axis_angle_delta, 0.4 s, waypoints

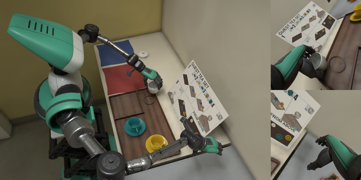R 579 -412 171, 1 1 -100, 100 0 1, 90, tips 15 -6 124, 21 99 126, 4 99 125, -13 99 122, -28 100 105. L 500 116 87, 16 -13 -98, -75 63 -20, 70, tips 15 -6 125, 21 -90 125, 4 -91 125, -13 -86 122, -28 -88 109. Base. Camera 193 -795 1142, 13 65 -75, 96 -26 -5

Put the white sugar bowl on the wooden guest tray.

right position: 0.0 0.0 0.0; gripper: 9.0; thumb: 0.0 0.0 0.0; index: 0.0 0.1 0.0; middle: 0.0 0.0 0.0; ring: 0.0 0.0 0.0; little: 0.0 0.0 0.0
left position: -4.1 -3.6 -1.9; rotation: -0.03 0.03 -1.00 9.4; gripper: 5.5; thumb: 0.1 -1.3 0.0; index: 0.0 0.7 0.0; middle: 0.0 0.6 0.0; ring: 0.0 0.0 0.0; little: 0.0 0.0 0.0
base: 0.0 0.0 0.0
